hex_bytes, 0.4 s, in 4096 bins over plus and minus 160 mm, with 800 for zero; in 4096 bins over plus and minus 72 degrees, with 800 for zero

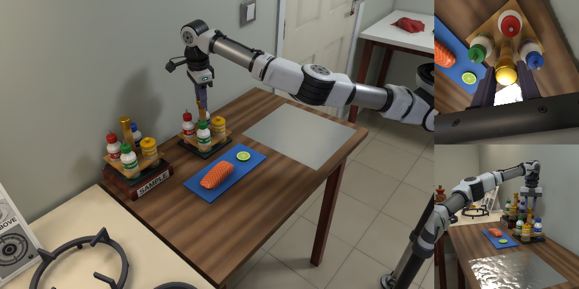R -80 561 951, 0 100 0, -38 0 93, 30. Base. Camera 735, -3 62 79, 100 5 0

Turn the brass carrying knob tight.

80080080080080080099A800800800
